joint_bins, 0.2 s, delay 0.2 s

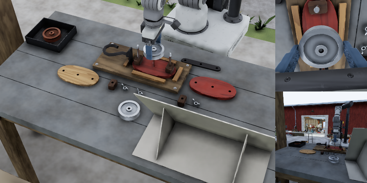R joints -4 3 123 0 54 -95, 442 30 942, 0 0 -100, 99 16 0, 79. Torso joints 387. Base. Camera 1413 615 1932, -56 -39 -73, -53 84 -4

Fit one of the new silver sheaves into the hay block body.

128 131 131 128 122 128 156 128 128 128 128
